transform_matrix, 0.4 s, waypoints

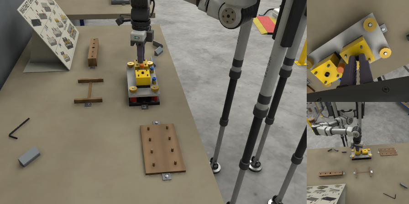R 617 89 112, 0 0 -100, -32 -95 0, 8. Base. Camera 688 1062 608, -10 -81 -58, -99 11 2
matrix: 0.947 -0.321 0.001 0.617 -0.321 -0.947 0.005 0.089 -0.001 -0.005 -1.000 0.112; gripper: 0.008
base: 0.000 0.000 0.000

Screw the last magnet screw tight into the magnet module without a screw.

matrix: 0.313 -0.950 -0.004 0.618 -0.950 -0.313 0.001 0.089 -0.002 0.004 -1.000 0.111; gripper: 0.000
